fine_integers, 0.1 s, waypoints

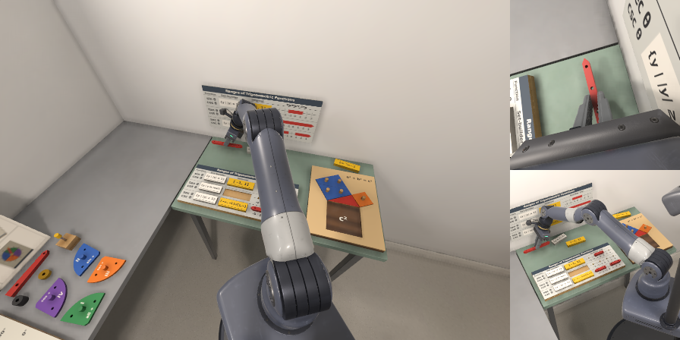R 751 -74 48, 28 36 -89, 79 -61 -1, 13. Base. Camera 12 120 719, 59 -28 -76, -42 -91 0
75083,-7446,4828,-25728,-12567,-6176,1258,0,0,0

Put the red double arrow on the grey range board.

70188,-8462,10828,-25781,-12609,-6116,0,8,9,0
